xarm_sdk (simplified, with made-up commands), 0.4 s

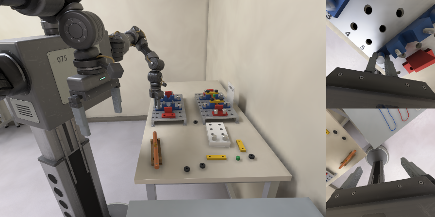R 352 -159 389, 0 0 -100, 0 -100 0, 110. L 124 553 68, 0 0 -100, 86 -50 0, 23. Camera 680 -471 611, -40 81 -43, 90 42 -6
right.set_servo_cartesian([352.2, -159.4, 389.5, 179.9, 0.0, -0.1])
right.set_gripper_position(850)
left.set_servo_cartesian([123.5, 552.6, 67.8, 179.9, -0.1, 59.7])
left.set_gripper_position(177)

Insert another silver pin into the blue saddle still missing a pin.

right.set_servo_cartesian([352.5, -159.3, 389.4, 179.9, 0.0, 0.0])
left.set_servo_cartesian([123.3, 553.0, 69.5, 179.9, -0.1, 59.7])
left.set_gripper_position(269)
